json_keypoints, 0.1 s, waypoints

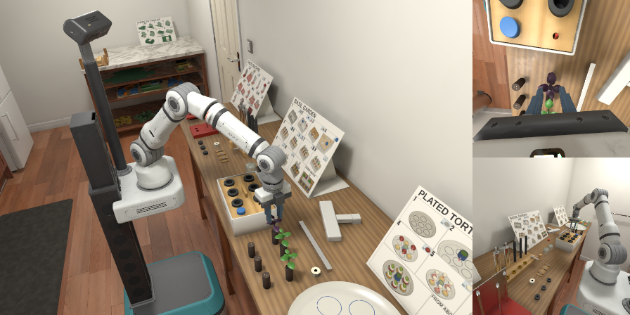R 417 -528 121, 0 0 -100, 99 17 0, 32. Base. Camera 87 -1404 920, 21 83 -51, 95 -30 -10
{"arm": {"points": [417.2, -528.1, 241.3, 391.7, -532.8, 121.4, 442.5, -524.0, 121.3]}, "base": [0.0, 0.0, 0.000]}

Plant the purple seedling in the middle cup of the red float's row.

{"arm": {"points": [417.4, -528.1, 235.4, 391.9, -532.9, 115.4, 442.7, -524.1, 115.4]}, "base": [0.3, 0.0, 0.000]}
